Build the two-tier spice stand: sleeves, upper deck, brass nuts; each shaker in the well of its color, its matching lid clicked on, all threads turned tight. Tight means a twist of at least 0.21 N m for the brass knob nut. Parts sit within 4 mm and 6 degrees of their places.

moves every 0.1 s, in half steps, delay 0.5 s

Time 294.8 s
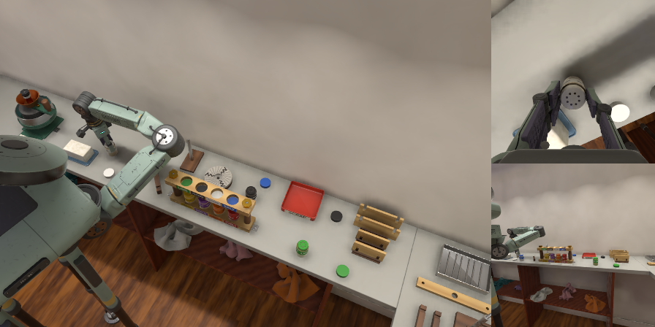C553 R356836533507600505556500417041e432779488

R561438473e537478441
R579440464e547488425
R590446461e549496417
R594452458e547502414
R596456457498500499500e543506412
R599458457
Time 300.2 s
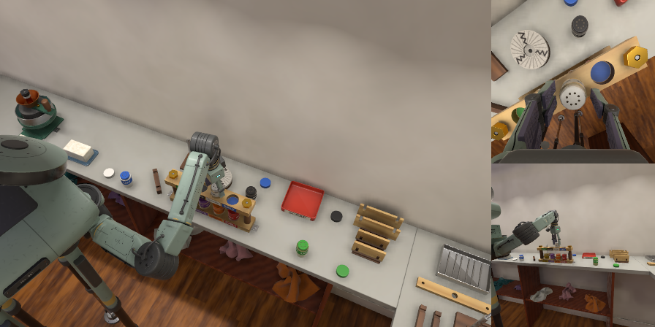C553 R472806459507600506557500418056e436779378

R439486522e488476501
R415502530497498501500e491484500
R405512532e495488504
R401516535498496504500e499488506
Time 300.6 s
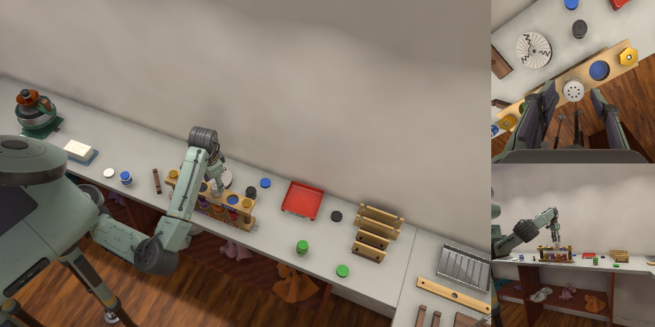C553 R471798459507600506557501418056e436776379

R398520537500494504500e511496517
R399522538498494504500e517498524
R401526539497494505500e525500535
R403528540497496505507e531502545
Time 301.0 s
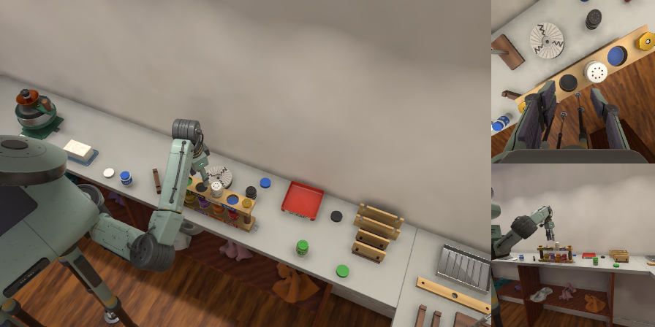C553 R457796464508600505558500418056e434771380

R400528541499494506500e538506558
R402530542499494506500e532498564
R402530542498494504500e522482567
R402532542498494504500e528490582
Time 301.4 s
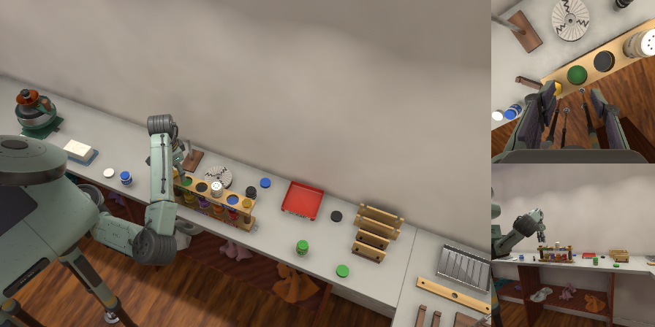C553 R436800472506600504561499420056e435769383

R404532543e536506600
R406532544499496506500e533510614
R406534544497496505500e529514623
R406534544498496504500e521514630
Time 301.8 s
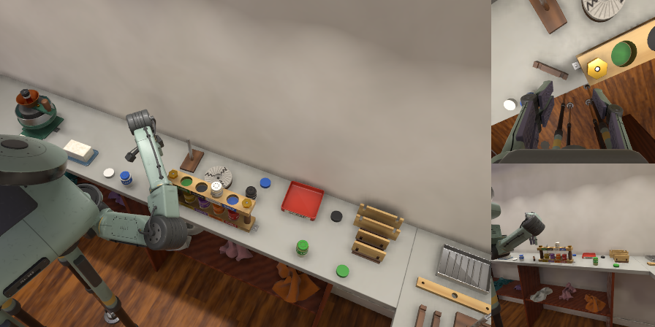C553 R415806480503600502564500423063e441769395

R407538544e510516633
R408542543e499522637
R409548541e488526636
R415552539e480532629
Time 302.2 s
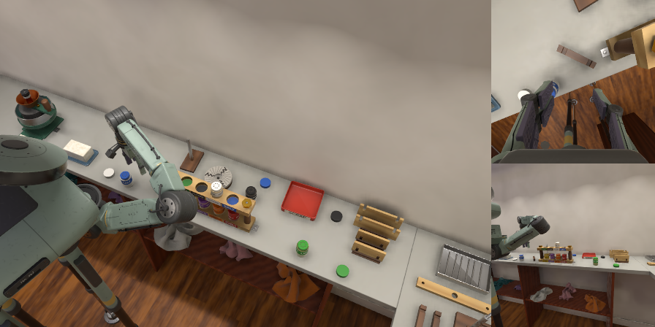C553 R395813489501600500566499425063e447768415

R420562537e474526612
R434570531e476542598
R458568521e488552571
R479554510
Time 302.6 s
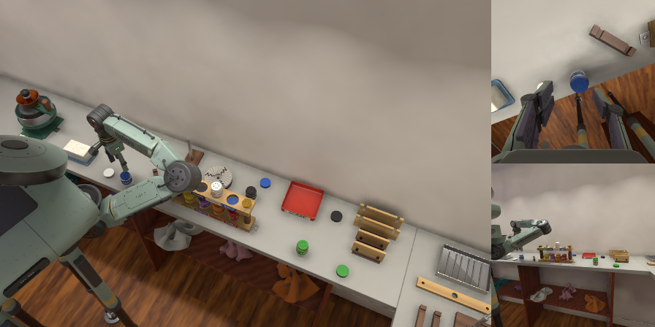C553 R375821498501600499567499426063e449770444

R494530503
hold
hold
R498510499
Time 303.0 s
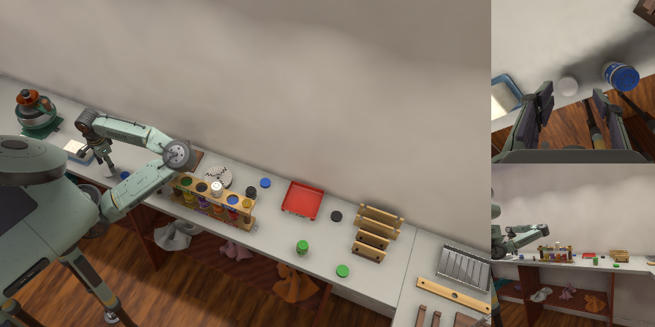C553 R359836505501600499567499426063e443779472

R497522496
R499524497
R498520499502498501482
R500514500
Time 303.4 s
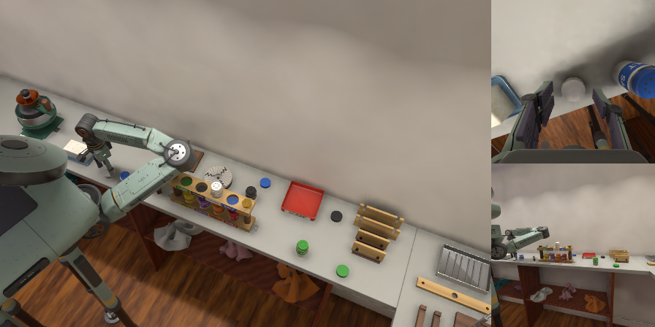C553 R359840505500600500567500426063e443781473

R500508500500500500500
hold
hold
hold
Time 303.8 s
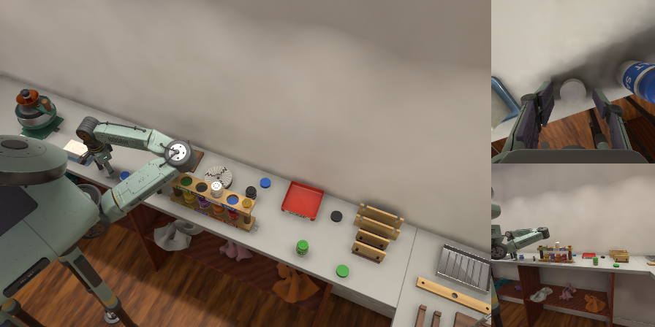C553 R358844505500600500567500426063e443783474

R500500500500500500492
hold
hold
hold
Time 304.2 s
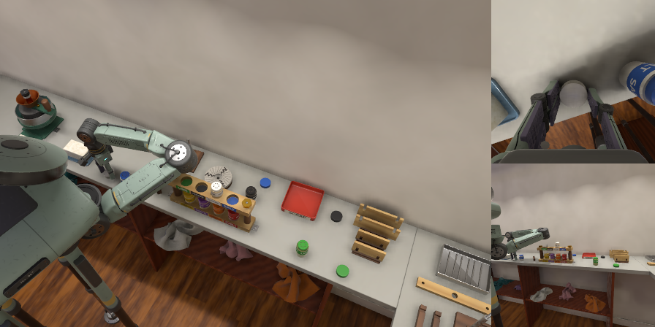C553 R358846505500600500567500426045e443784474

hold
R500500500500500500494
hold
hold
R509470500
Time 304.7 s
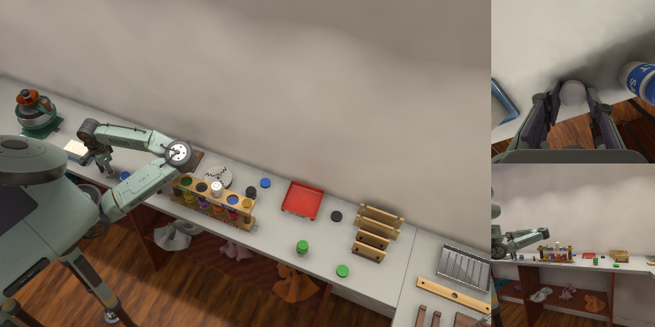C553 R358846505500600500567500426042e443784474

R521438502
R534418504
R543408504
R547404504
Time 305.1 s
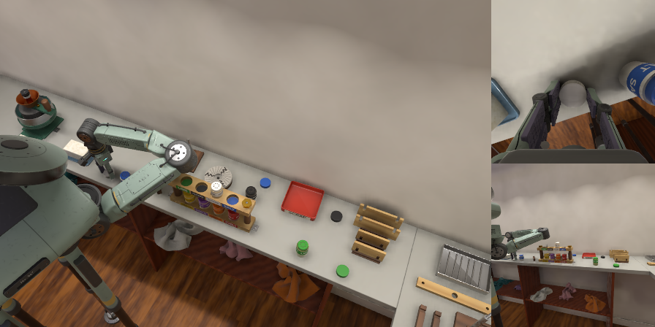C553 R358846505500600500567500426041e443784474

R550404503
R552406504e507474461
R552406504e502472465
R541418503e499476477
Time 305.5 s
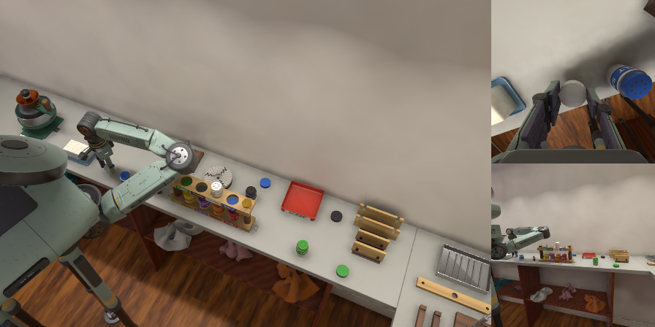C553 R362835506500600501567501426041e445781469

R530434502e497480485
R517462502
hold
hold
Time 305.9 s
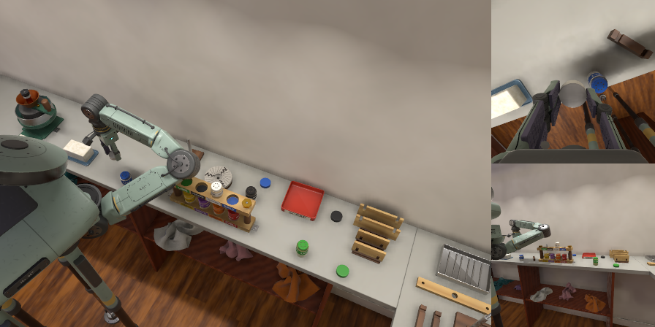C553 R373815506500600501567501426041e447777460

hold
hold
hold
B500498500
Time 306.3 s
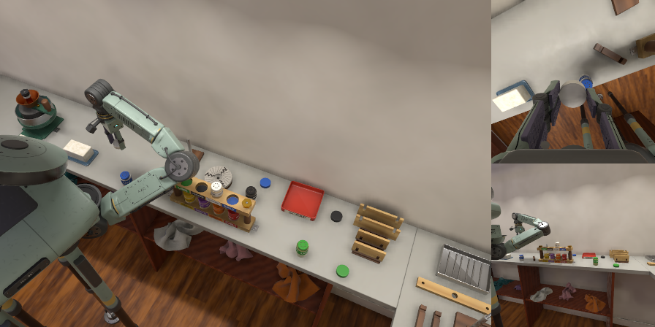C553 R379801507500600500568500426041e447773457

B501494500
R501500498 B501488500
B502483500
B502479500
B503475500
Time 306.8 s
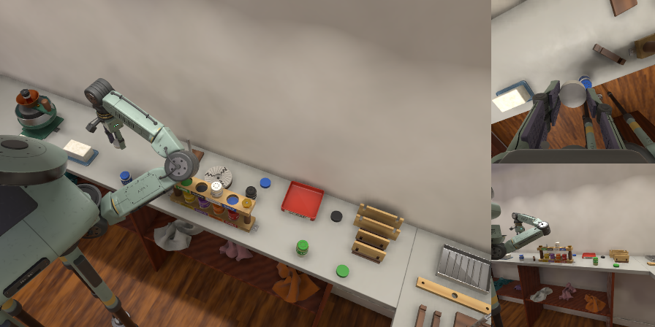C553 R379801507500600500568500426041e447773457

B503472500
B503468500
B504465500
B504462500
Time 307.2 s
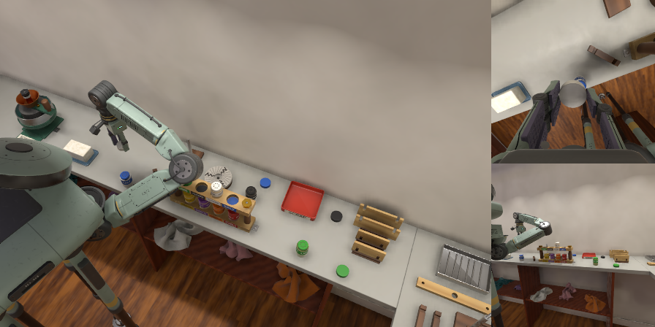C553 R384801504500600500568500426041e451773454

B504460500
B504457500
B505456500
B505455500
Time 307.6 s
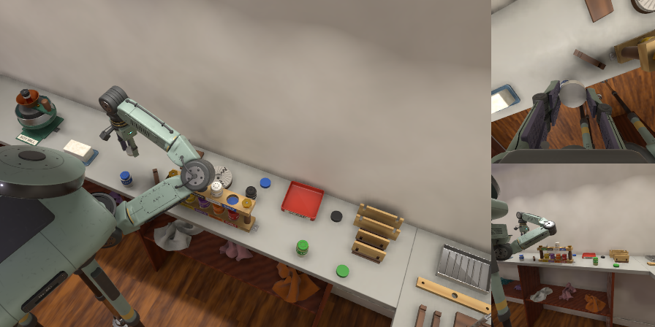C553 R394801497500600500568500426041e460773448

B505456500
B505455500
B505456500
B504457500
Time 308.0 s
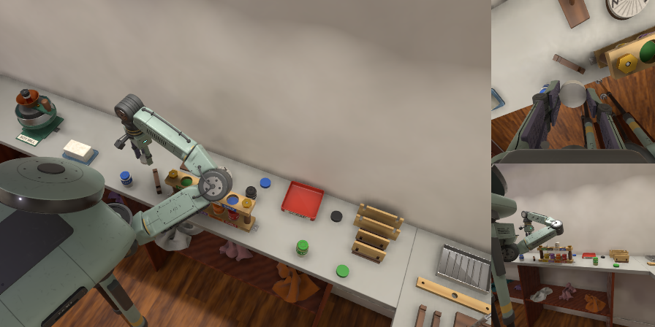C553 R409801487500600500567500426041e475773438

B504460500
B504462500
B504465500
B503467500
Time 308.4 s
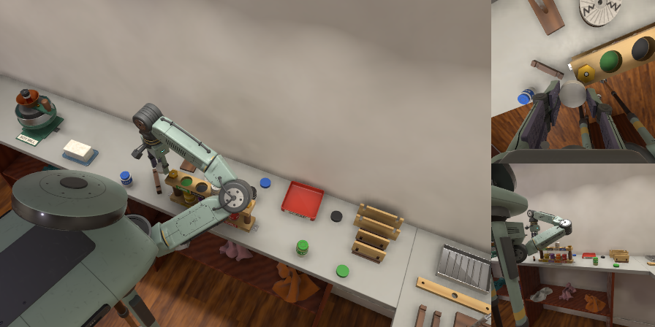C553 R425801477500600500568500426041e491773428

B503471500
B503475500
B502480500
B502484500
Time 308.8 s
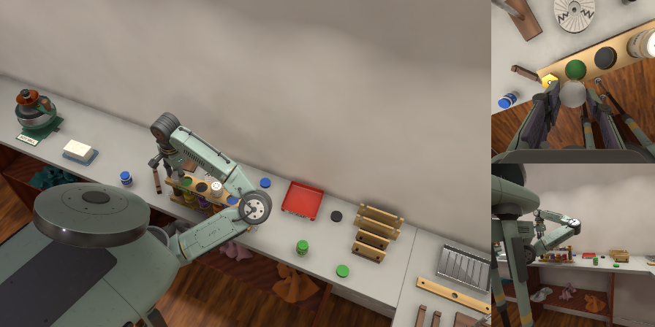C553 R439801467500600500568500426041e505773418

B501489500
B501493500
hold
hold
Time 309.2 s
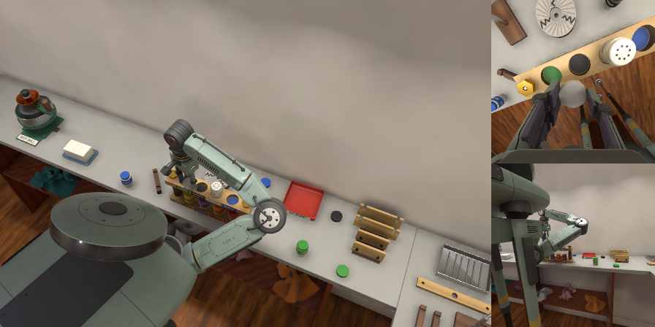C553 R449801461500600500568500426041e516773411

hold
hold
hold
R526484498
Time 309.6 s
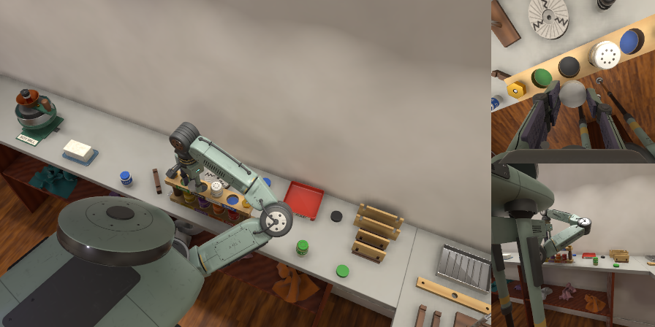C553 R453801458500600500567500426041e520773408

R553470498e509492457
R574470500e511488440
R580482503e507486438
R563500505e504486444
R541514503e503494463
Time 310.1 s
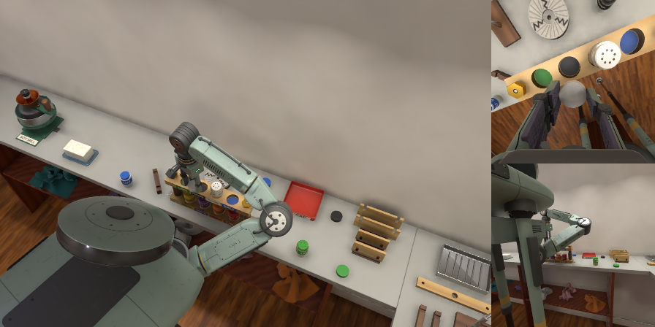C553 R453801458500600500567500426041e520773408

R519514503
hold
R500500500
hold
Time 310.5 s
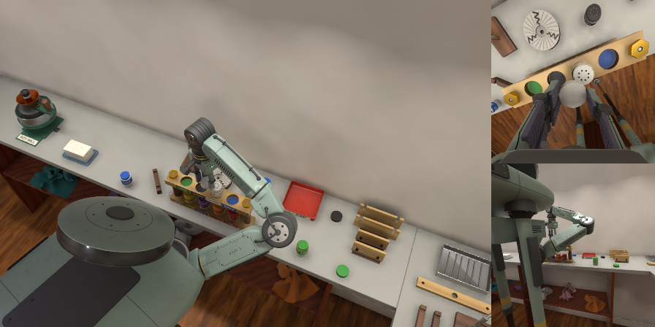C553 R468795459500600500567500426041e523771395

hold
hold
R500508500
R500516500
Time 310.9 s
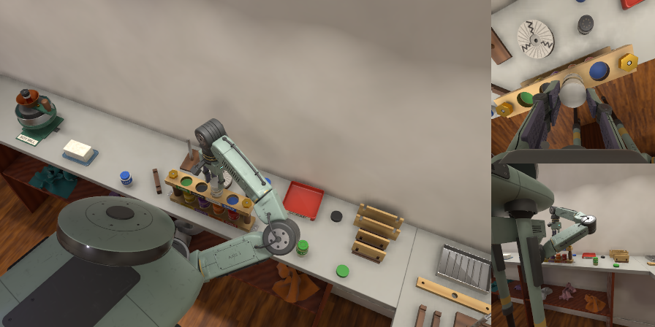C553 R472798459500600500568500426041e523771393

R500520500
R500518500
R500514500
R500510500
hold
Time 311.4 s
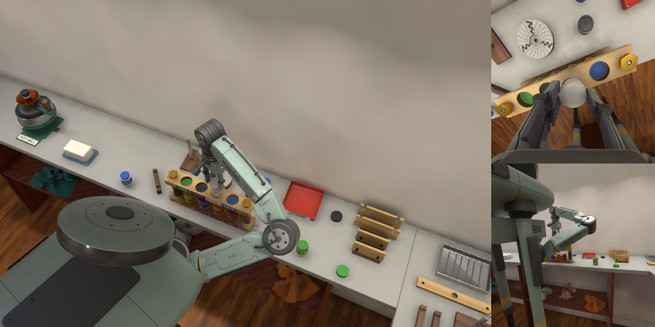C553 R472798459500600500568500426041e523771393

hold
R500500500
hold
hold
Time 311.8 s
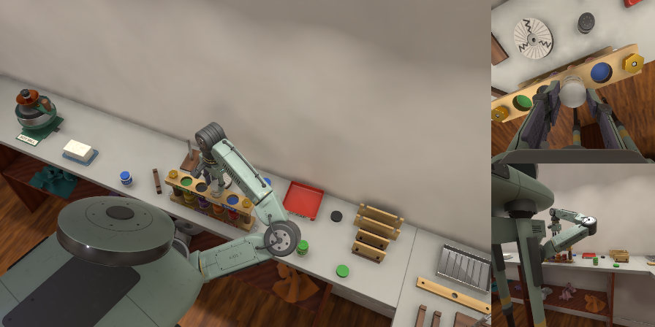C553 R472802459500600500568500426041e524773393

hold
R500500500500500500513
hold
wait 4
R500494500
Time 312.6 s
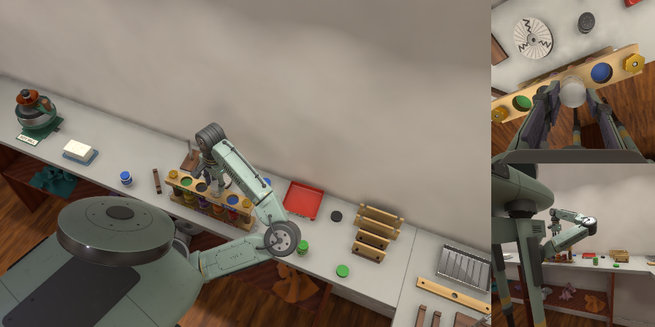C553 R472802459500600500567500426042e524773393

R500482500
R500474500500500500472
R500480500
hold
hold
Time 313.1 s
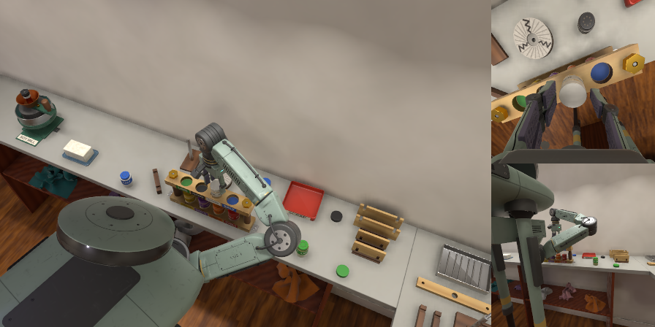C553 R472802459500600500567500426054e524773393

R500506500
R500516500
R500524500
R500524500
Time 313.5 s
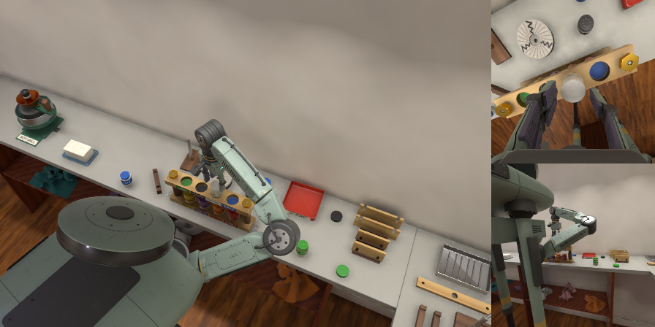C553 R472798459500600500567500426051e523771393

R500528500
R502528501
R500528500
hold
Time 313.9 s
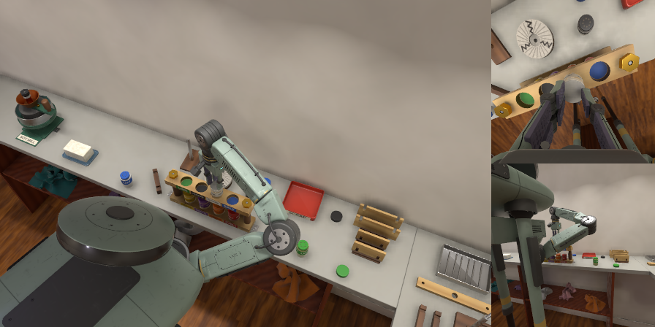C553 R472799459500600500567500426026e524772393

hold
R500510500497500501503
R503494499
R517482489
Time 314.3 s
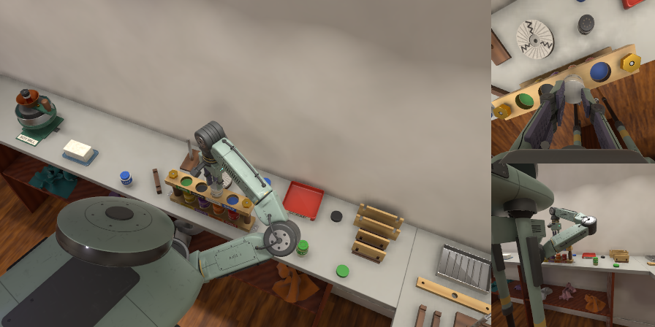C553 R472799459500600501567501426027e524773393

R535476475e502496465
R560482461e500488426
R579492451e497486397
R589506445e496500394
R589518445e492510402
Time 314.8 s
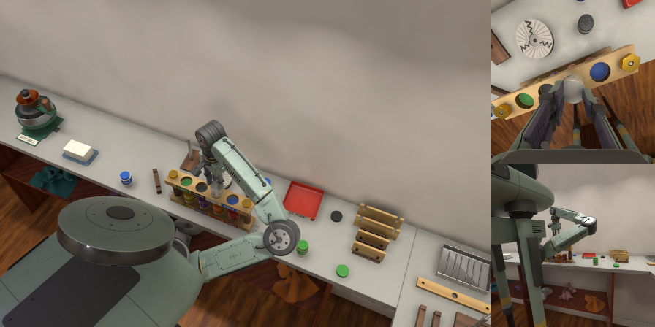C553 R472798459500600500567500426030e524772393

R592528448e487512403
R591534450498500499532e480504409
R588540451e482512421
R587544453e478510425
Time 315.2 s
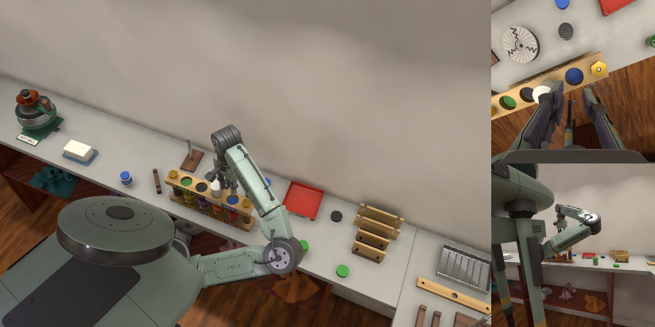C553 R488796449500600501567501426030e524771373

R586546456e482518439
R586548456e481514445
R585552458501500498500e480510451
R587554457e486522457
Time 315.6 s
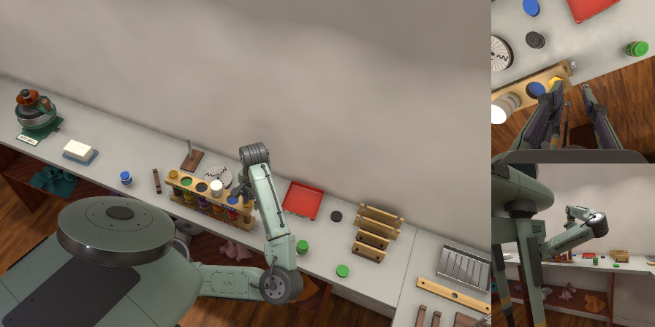C553 R505802439499600500567500426033e521773358

R584552460e498538470
R580554463e501542476
R567552467e501538480
R549546476e495514484
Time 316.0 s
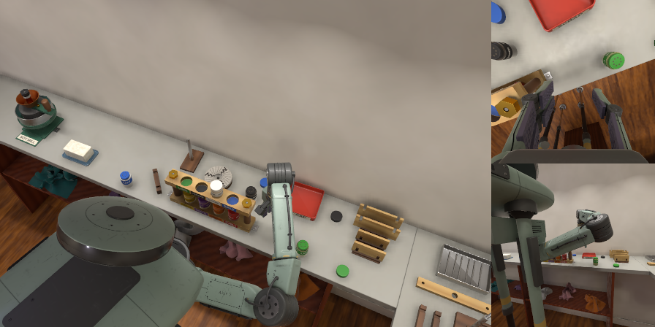C553 R524812429499600500567500426062e517777345

R527528487e494498490
hold
hold
hold
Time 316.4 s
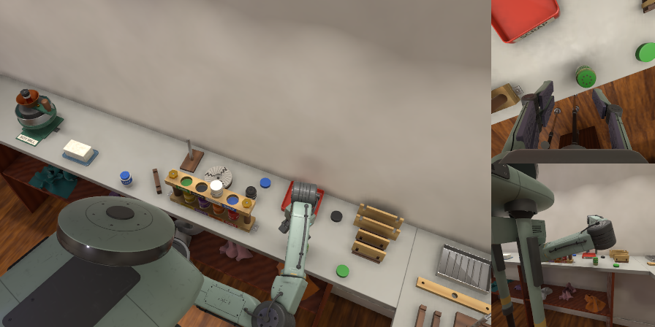C553 R541823421499600500567501426062e516783337

hold
hold
R501516503
R500532504
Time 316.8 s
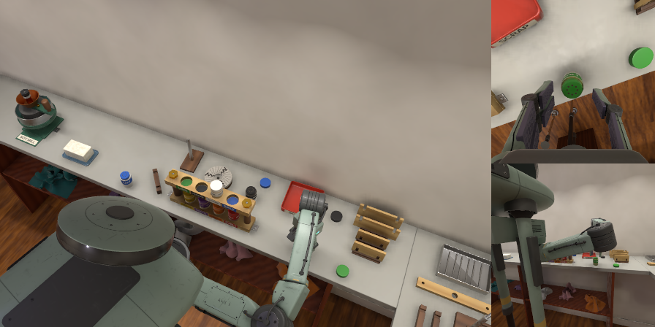C553 R546828418500600500567500426062e515785335

R501538503
R500532500500500500482
R498520499
R500510500
hold
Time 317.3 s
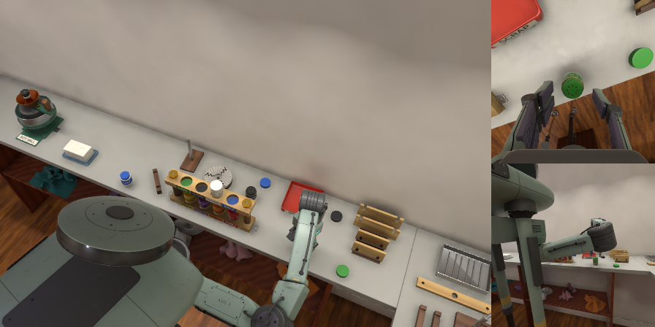C553 R546829418500600500567500426062e515785335

hold
R500500500500500500492
hold
hold
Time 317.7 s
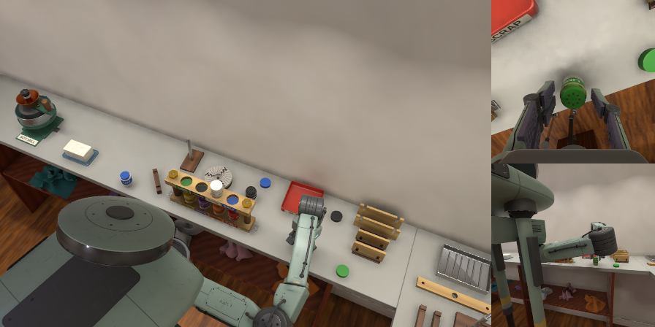C553 R546836419500600500567500426055e516789335

hold
R500500500500500500494
hold
hold
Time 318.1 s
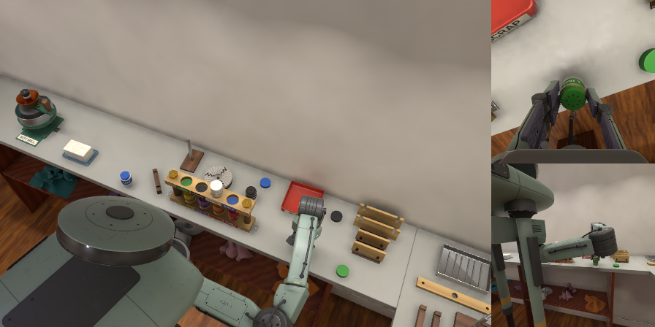C553 R546836419500600500567500426041e516789335

R483474502e494480499
R463448506e490464502
R438434511e488460501
R420436515e489462503
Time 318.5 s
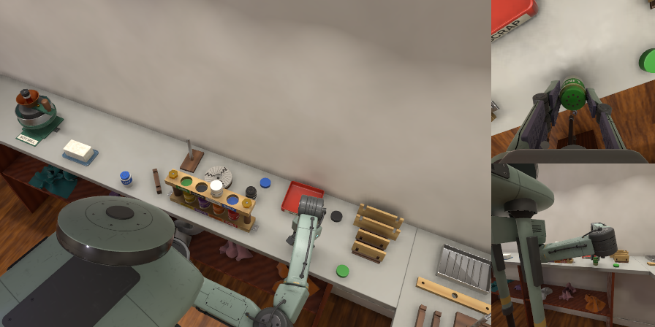C553 R546836419500600500567500426041e516789335

R409442519e488460505
R403448518e487460507
R399452518e488460510
R400456518e491462513
